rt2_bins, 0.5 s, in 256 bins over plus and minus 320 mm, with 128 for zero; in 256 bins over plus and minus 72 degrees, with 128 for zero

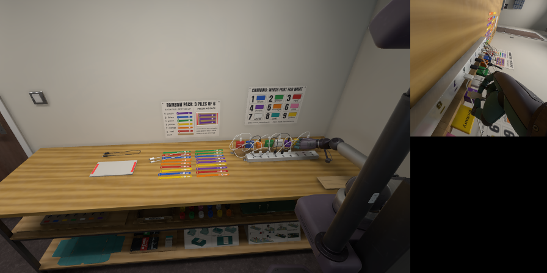R 699 -93 93, 86 10 -50, -11 99 0, 5, tips 18 32 107, 19 59 108, 7 46 62, -10 43 56, -22 42 50. Base. Camera -382 535 823, 85 1 -52, 0 -100 0

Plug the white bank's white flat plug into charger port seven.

0 128 128 121 129 127 126 255 128 128 128 128 128 128 128 128 128 128 128 128 128 128 128 128 128 128
